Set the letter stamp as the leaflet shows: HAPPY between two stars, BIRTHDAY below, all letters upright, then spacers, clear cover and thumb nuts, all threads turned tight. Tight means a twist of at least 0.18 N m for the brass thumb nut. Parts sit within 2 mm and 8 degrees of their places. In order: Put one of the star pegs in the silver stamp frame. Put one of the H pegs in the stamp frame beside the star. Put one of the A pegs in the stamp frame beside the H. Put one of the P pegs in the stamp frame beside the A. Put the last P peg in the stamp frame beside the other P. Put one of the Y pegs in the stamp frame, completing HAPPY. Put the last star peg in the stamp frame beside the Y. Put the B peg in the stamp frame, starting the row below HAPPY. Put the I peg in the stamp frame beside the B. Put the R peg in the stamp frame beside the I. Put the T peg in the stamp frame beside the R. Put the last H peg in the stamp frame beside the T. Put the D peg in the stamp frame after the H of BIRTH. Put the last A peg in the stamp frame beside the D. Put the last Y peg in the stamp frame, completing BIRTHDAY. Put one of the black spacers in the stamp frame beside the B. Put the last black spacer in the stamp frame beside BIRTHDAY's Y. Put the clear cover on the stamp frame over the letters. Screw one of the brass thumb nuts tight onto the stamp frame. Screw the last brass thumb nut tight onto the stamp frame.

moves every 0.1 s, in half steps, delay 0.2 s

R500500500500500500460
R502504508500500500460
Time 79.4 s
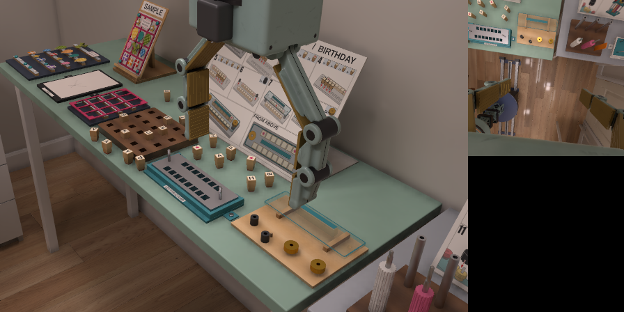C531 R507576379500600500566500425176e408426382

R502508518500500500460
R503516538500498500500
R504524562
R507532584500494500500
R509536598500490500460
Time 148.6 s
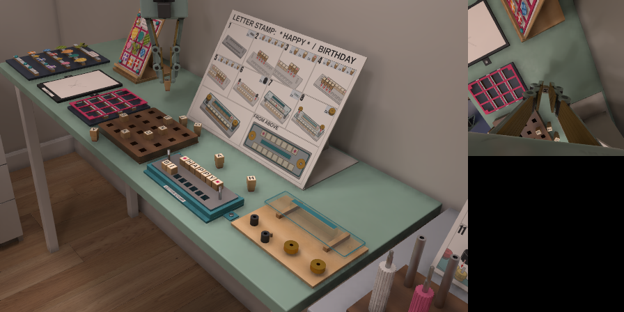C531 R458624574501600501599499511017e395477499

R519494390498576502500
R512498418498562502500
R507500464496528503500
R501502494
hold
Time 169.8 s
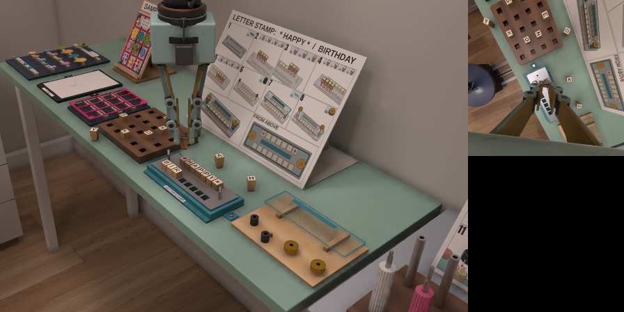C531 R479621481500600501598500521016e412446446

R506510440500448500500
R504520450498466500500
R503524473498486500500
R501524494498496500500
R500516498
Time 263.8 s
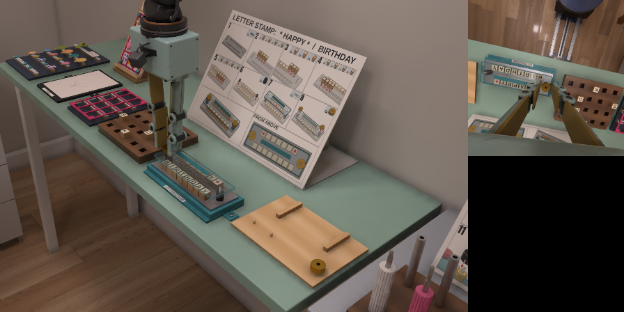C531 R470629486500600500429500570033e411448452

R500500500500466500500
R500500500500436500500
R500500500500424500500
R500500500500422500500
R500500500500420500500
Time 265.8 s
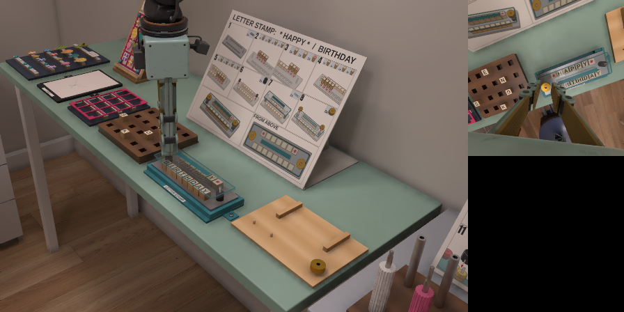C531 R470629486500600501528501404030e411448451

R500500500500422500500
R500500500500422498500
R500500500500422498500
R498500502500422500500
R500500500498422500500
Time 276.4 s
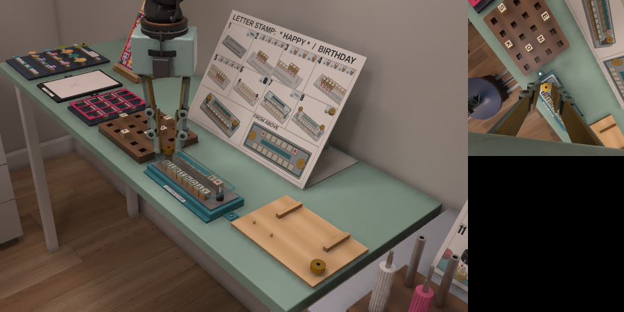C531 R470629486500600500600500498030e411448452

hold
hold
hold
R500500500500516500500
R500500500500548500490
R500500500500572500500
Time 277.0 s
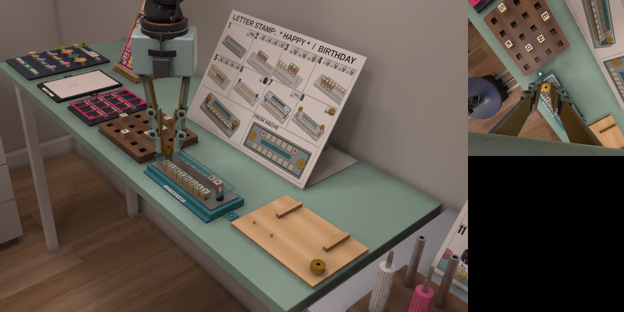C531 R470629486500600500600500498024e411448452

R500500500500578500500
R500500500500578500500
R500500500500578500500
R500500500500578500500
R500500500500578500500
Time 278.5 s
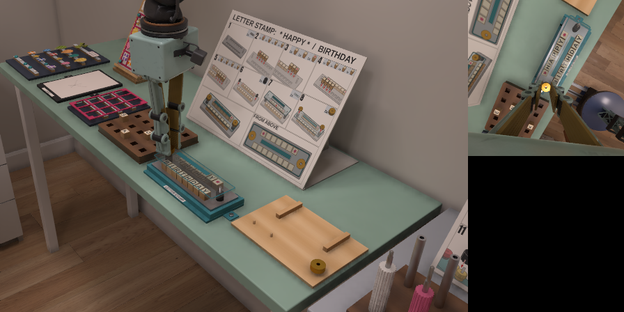C531 R470629486500600500444500417023e411448452

R500500498500526500500
hold
hold
R500500498500528500500
R500500498500552500500
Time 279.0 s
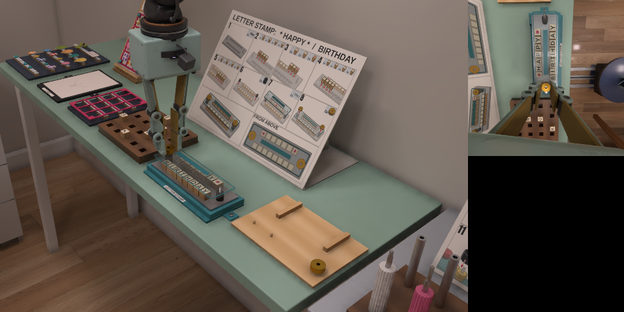C531 R470629486500600500415500447023e411448451

R500500498500538500500
R500500498500514500500
hold
hold
R500500498500530500500
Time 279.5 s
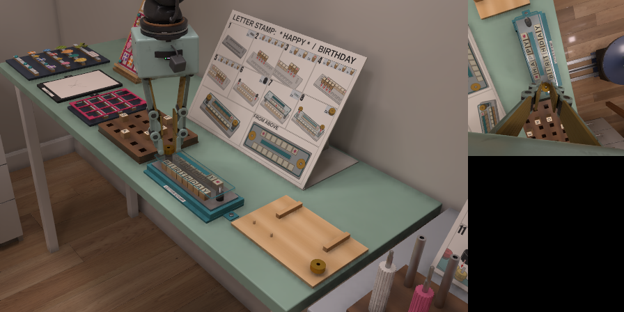C531 R470629486500600500405500470023e411448451

R500500498500554500500
R500500498500540500500
hold
hold
R500500500498502500510
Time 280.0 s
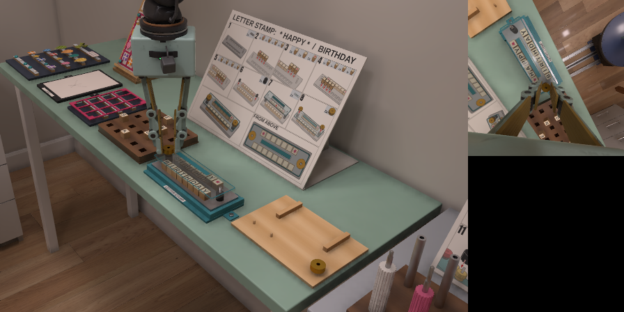C531 R470629486500600501400500495024e411448451

R500500500498502500508
hold
hold
R500498502
R500488500
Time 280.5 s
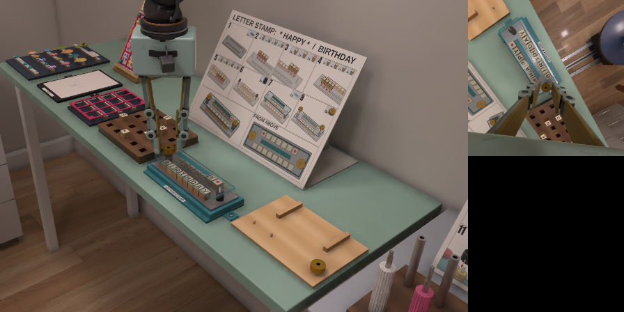C531 R470629486500600500400500496034e411448452

R503476495
R522476475502494500500
R542482453500486500500
R559492435500466502500
R567498428500446502500
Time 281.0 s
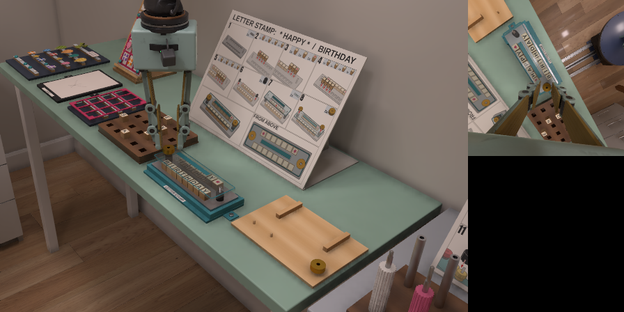C531 R472625484501600500400501495032e411445449

R564500430500436500500
R553500440500432498500
R548500446500432498500
R550502445500432498500
R550500445497432496500
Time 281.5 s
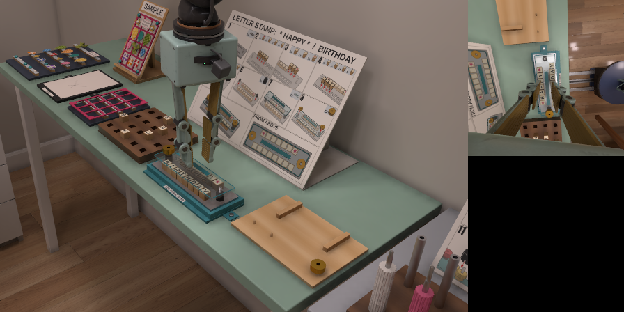C531 R487624468499600501412500453032e420448436

R551500447497432496500
R548500446500432498500
R550502445500430498500
R548500446500432498500
R548500446500432498500
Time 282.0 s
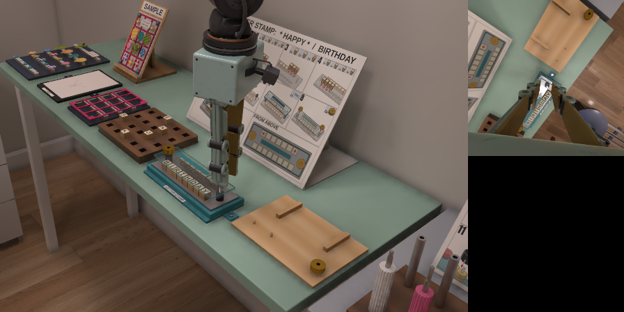C531 R502624451499600501466500406032e427453426

R550500443499432496500
R550502445499432496500
R550502445498430498500
R552500443498428498500
R552500443499428496500
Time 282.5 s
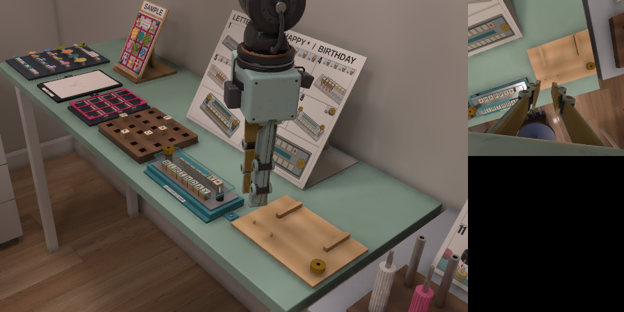C531 R516624436499600501532501405032e433458416

R553502440499430496500
R560500435500432498500
R565502428500438498500
R559512435500456498500
R545522450499478496500
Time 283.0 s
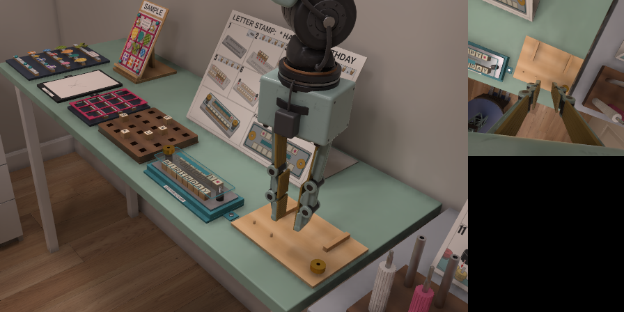C531 R531624420499600501585501447032e441466406

R525528473499492496500
R506528491
R500522502
R498512502
hold
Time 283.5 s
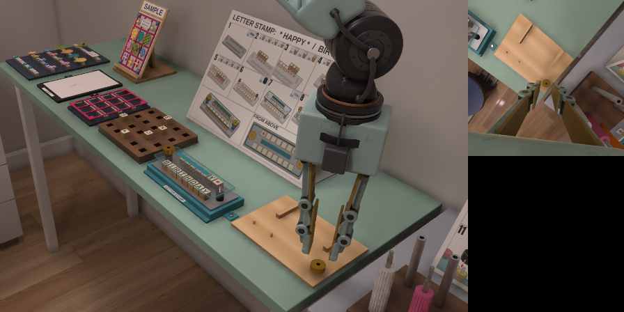C531 R542629409499600501595502468032e447476399

hold
hold
hold
R500510500
R502520500
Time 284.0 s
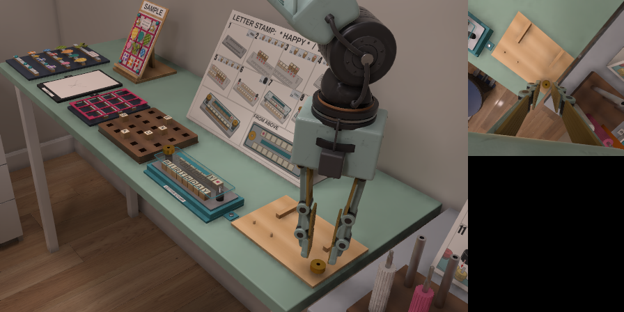C531 R541631409500600501595500467032e447476400

R502528500
R500528500
R500522500
R500514500
hold
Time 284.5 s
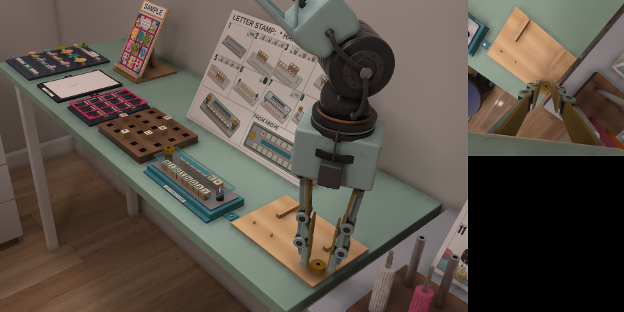C531 R542635409500600501594501467032e449480400

hold
hold
R500500500500500500485
hold
hold
hold
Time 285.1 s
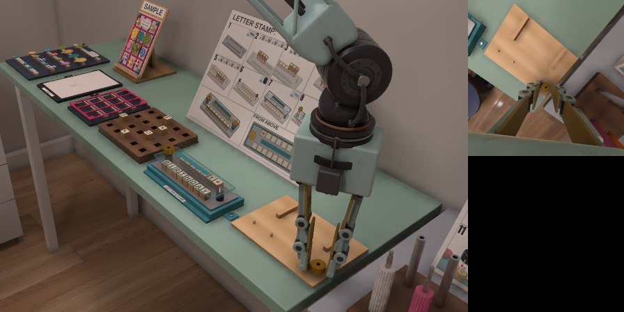C531 R542638409500600501594500467032e449481400

hold
hold
R500492500498500500490
R500482500
R497460505500496500500
R493438507500490500500
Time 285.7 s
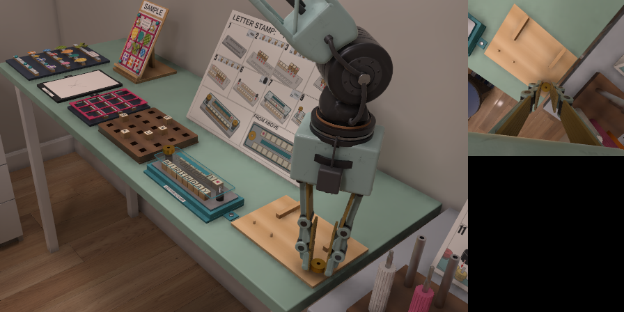C531 R542637409500600500595500467024e449481400

R480434520500474500500
R461452540500448502500
R449476553498430502500
R448490555498424502500
R450496555500422502500
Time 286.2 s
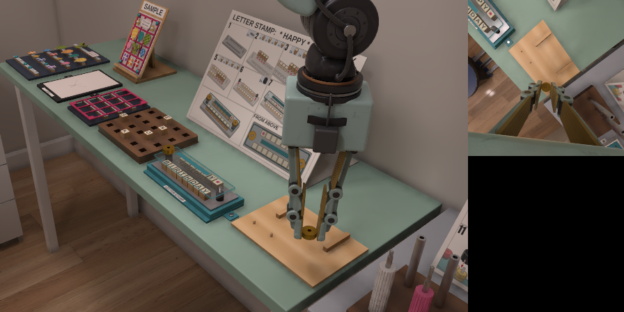C531 R537624414501600501599499490024e442468402

R449500553501422504500
R449500553501424504500
R447500553500422502500
R450500555500422502500
R450498555500422502500
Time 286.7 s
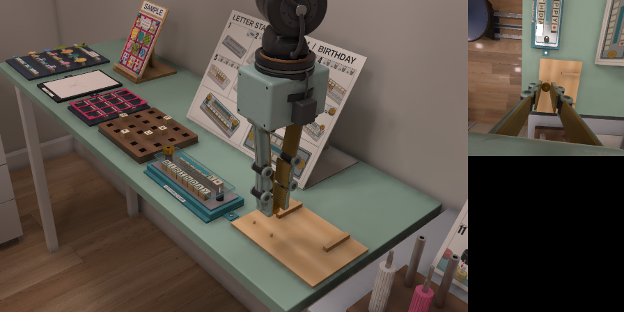C531 R521623430501600500575500566024e435459412

R450500555501424504500
R447500553501424504500
R447498553500434502500
R451498551500454502500
R461504540500472502500
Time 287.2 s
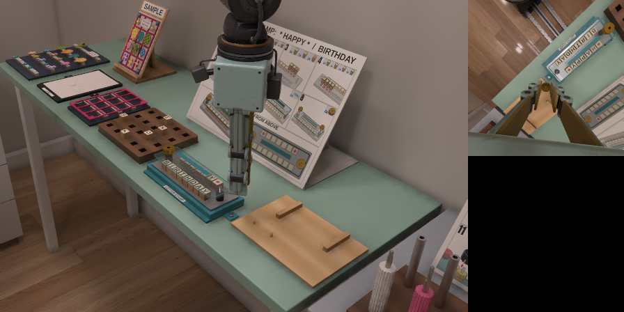C531 R506623445501600499510500600024e428453422

R476510525
R490512512503498504500
R496512503
R500508500
hold
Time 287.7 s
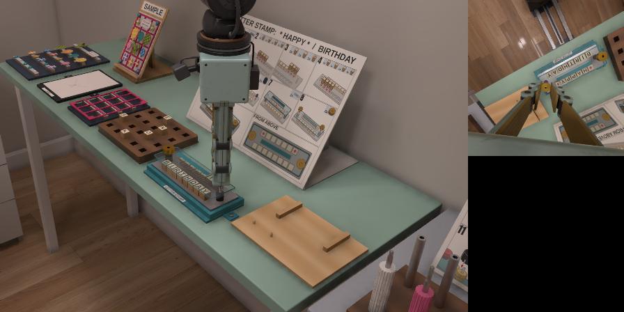C531 R499625453500600500492500600024e425451428

hold
R500506498
R500510498
R500512500
R500510500
R500508500500500498500
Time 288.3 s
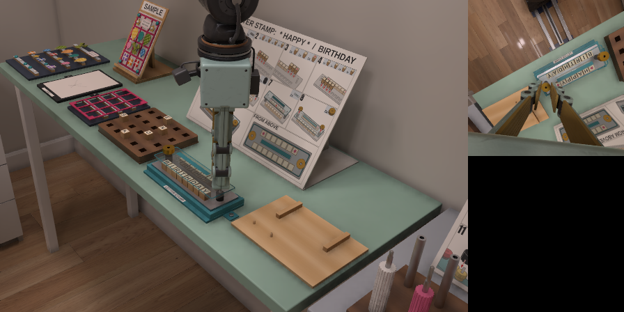C531 R499627452500600500492500600024e426452428

R498506500
hold
hold
R498502500500534502500
R498502500500568502500
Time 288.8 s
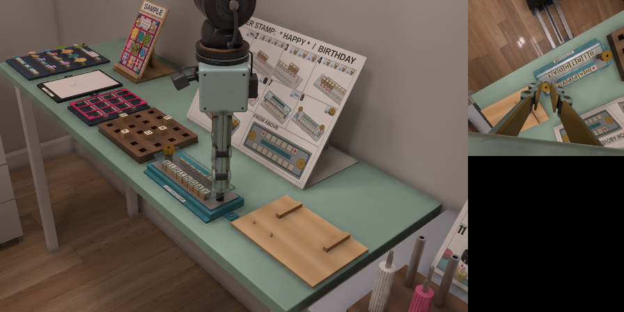C531 R499628453501600500492500600024e426453428

R498502500500578502500
R498502500500578500500
R498502500500580500500
R498502500500580502500
R500502500500578502500
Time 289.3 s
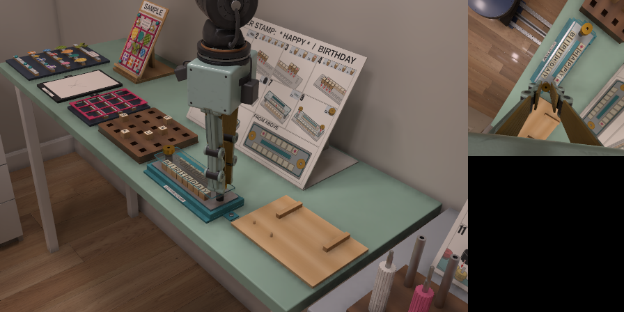C531 R499628453501600500546500589024e426453428

R498502500500578500500
R498502500500580500500
R500502500500580500500
R500502500500578500500
R500502500502578500500
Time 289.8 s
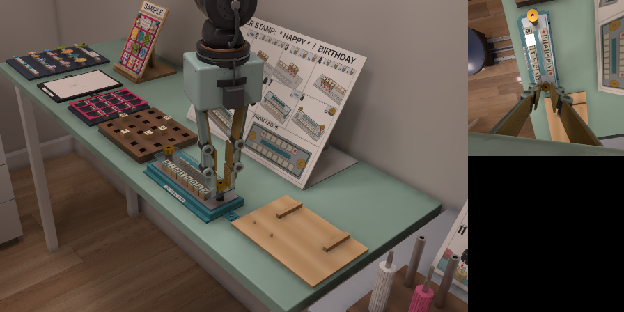C531 R499628453500600500595500531024e426453429

R500502500502578500500
R500502500500578500500
R500502500498580500500
R500502500500578500500
R500502500502578500500
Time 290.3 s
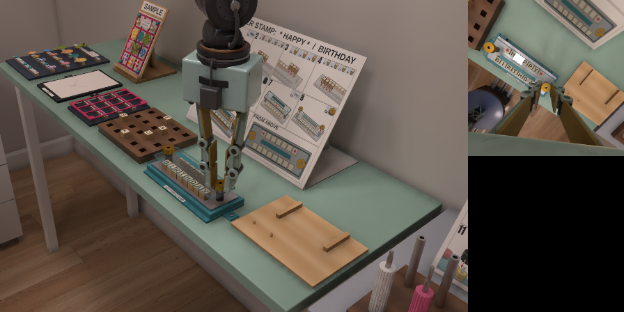C531 R499628453500600500590500457024e427453428

R500502500502578500500
R500502500500578500500
R500502500500578502500
R500502500500578502500
R500502500500578500500
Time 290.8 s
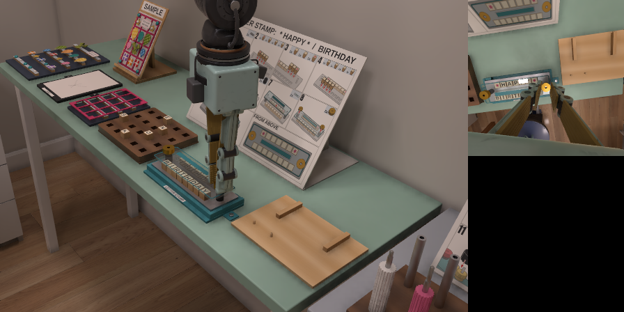C531 R499628453501600500535500406024e426453428

R500502500500580498500
R500502500500578500500
R500502500500578502500
R500502500500578500500
R500502500500580500500
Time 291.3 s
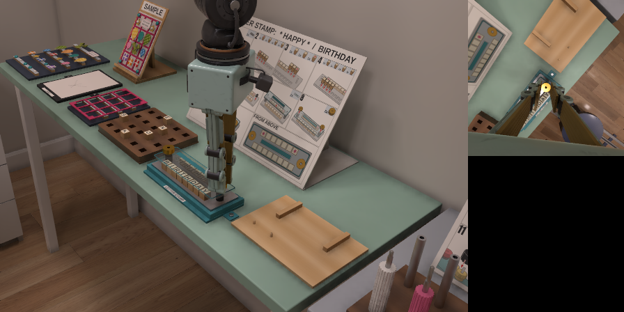C531 R499628453500600500460500408024e427454429

R500502500500578500500
R500502500502578500500
R500502500500580500500
R500502500500578500500
R500502500500578500500
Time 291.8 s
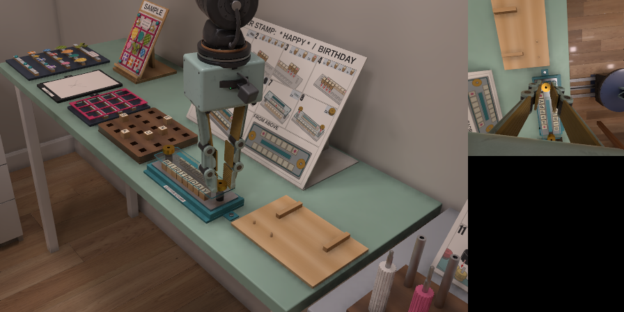C531 R499628453500600500411500454024e427454428

R500502500502580500500
R500502500500578500500
R500502500500578500500
R500502500500578500500
R498502500500578500500
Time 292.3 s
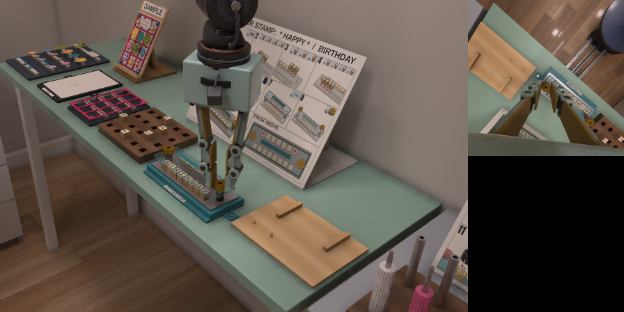C531 R499628453500600500407500536024e427454428

R500502500500566500500
R498502500500534500500
hold
R500502500500500500500
hold
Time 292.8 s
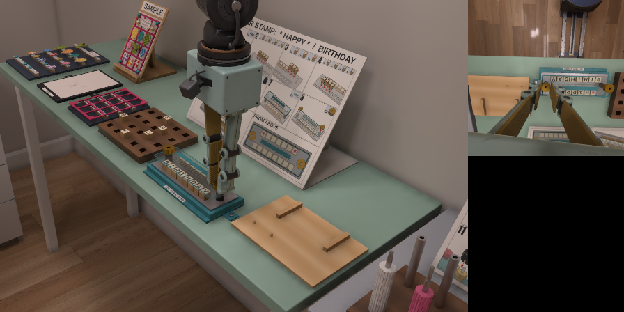C531 R499629453500600500444500583024e427454428

R500502500500500500510
R498502500500500500506
hold
hold
R500500500500486500500
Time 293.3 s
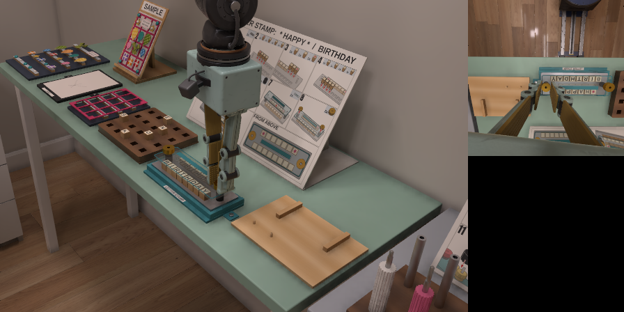C531 R499629453500600500445500584027e427454428

R502498500500456500500
R500500500500430500500
R500500500500420500500
R500500500500420500500
R500500500500422500500
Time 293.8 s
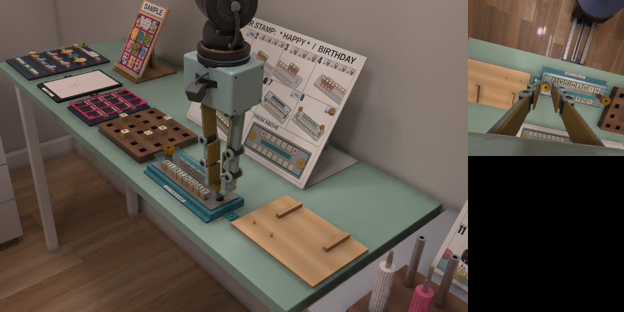C531 R499629453500600500422500563030e427454428

R500500500500422500500
R500500500500422500500
R500500500500422500500
R500500500500422500500
R502500500500422500500
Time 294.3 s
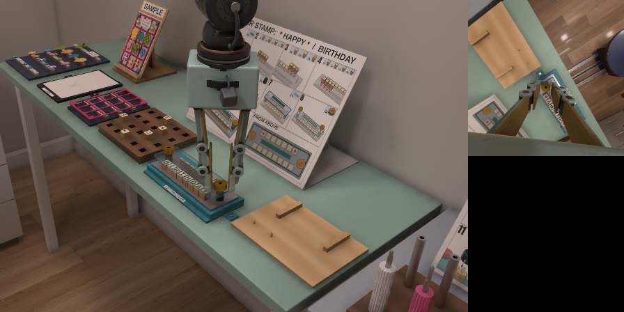C531 R499629453500600500400500491030e427454428

R502500500500422500500
R500500500500422500500
R500500500500422500500
R500500500500422500500
R500500500500422500500
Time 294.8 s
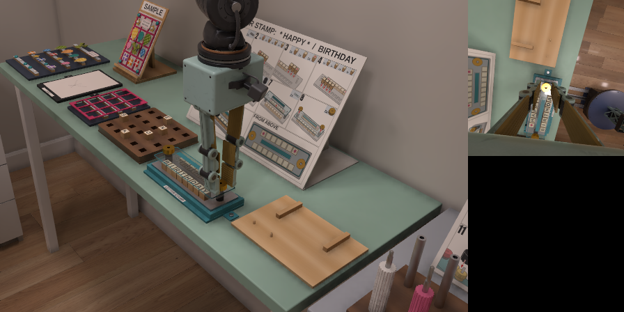C531 R499629453500600500434500425030e427454428

R500500500500422500500
R500500500500422500500
R500500500500420500500
R500500500500422500500
R500500500500422498500
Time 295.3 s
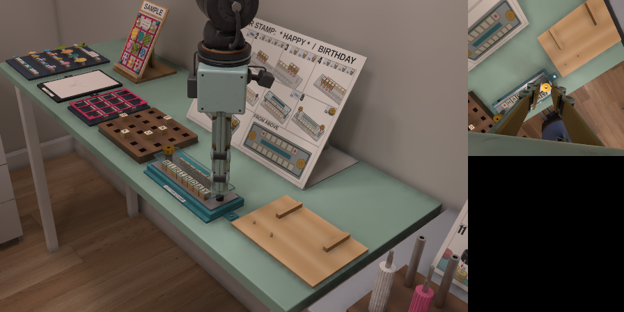C531 R499629453500600500497500400030e427454428

R500500500500422498500
R500498500500422500500
R500500500500422500500
R500500500500422500500
R500500500500422500500
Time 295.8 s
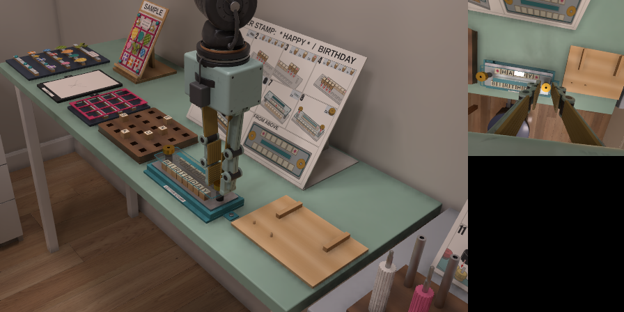C531 R499629453500600500573500432030e427454428

R500500500500422500500
R498500500500422500500
R500500500498422500500
R500500500498422500500
R500500500500422500500
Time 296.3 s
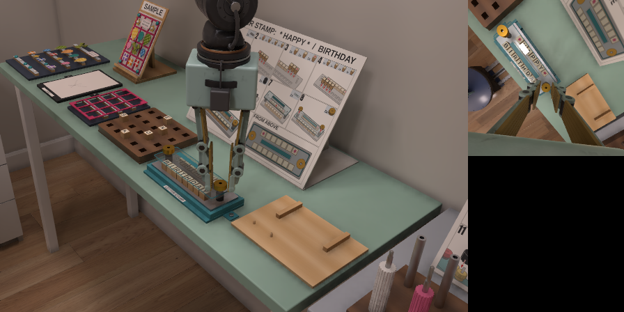C531 R499629453500600500600500501030e427454428

R500500500500422500500
R500500500500422500500
R500500500500422500500
R500500498500422500500
R500500500500422500500
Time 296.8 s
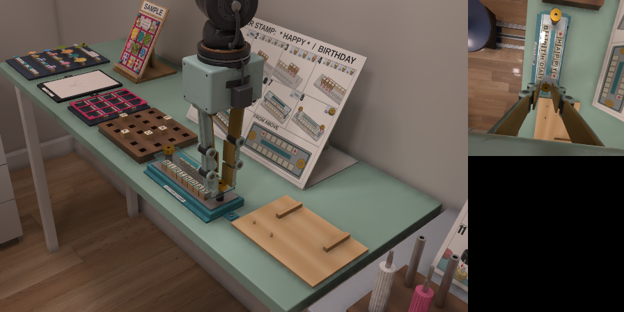C531 R499629453500600500576500565030e427454429

R500500500500422500500
R500500500500422500500
R500500500500442500500
R500500500500476500500
hold
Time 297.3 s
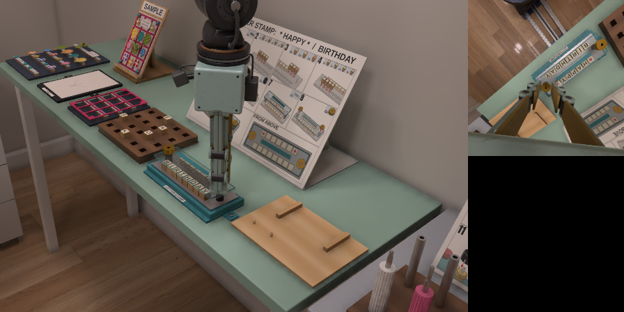C531 R499629453500600500503500600030e427454429

hold
R500500500500500500487
hold
hold
hold
hold
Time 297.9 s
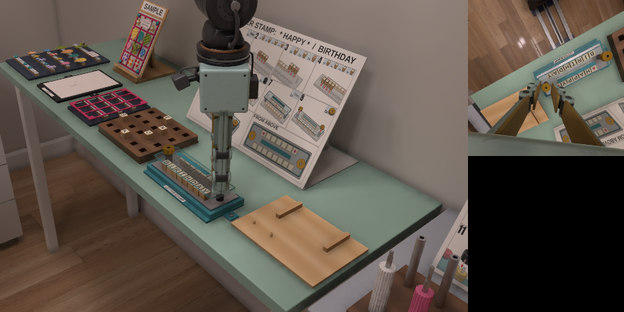C531 R499629453500600500491500600025e427454429

hold
R500500500500508500500
R500500500500538500490
R500500500500566500500
R500500500500578500500
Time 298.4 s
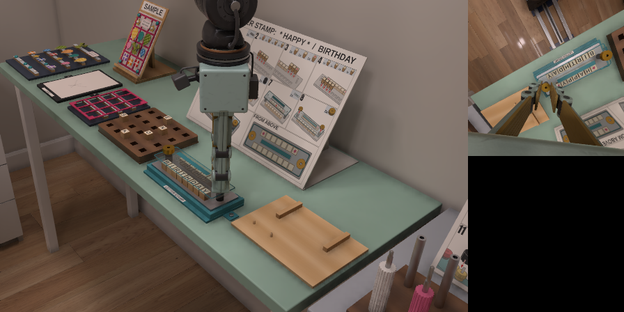C531 R499629453500600500494500600023e427454429

R500500500500578500500
R500500500500578500500
R500500500500578500500
R500500500500578500500
R500500500500580500500
